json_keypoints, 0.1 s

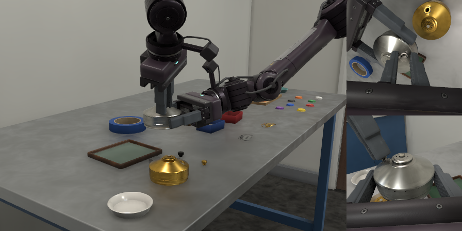R 550 152 968, 33 93 -13, 94 -33 0, 84. L 524 180 1006, 28 -31 -91, -18 91 -36, 18. Camera 28 767 1184, 61 -75 -25, -78 -63 0
{"right": {"points": [510.6, 39.4, 984.1, 501.5, 168.8, 968.2, 599.1, 134.2, 967.7]}, "left": {"points": [490.5, 217.2, 1115.1, 520.2, 197.3, 999.0, 527.0, 163.0, 1012.7]}}

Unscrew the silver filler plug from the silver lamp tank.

{"right": {"points": [510.5, 39.4, 984.5, 506.0, 167.2, 968.7, 594.3, 135.9, 968.2]}, "left": {"points": [491.4, 216.8, 1114.2, 529.6, 197.4, 1000.5, 520.0, 162.2, 1009.6]}}
